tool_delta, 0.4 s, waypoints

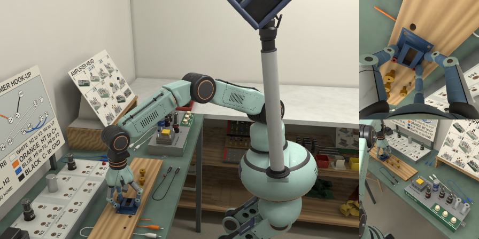R -213 770 971, 0 100 0, -99 0 15, 49, tips 0 -56 147, 18 11 147, -18 10 147. Base. Camera 1668, -1 42 91, 100 1 0

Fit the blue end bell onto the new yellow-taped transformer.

R501499501499500500491t500506500i496497500m504498500 B500500500
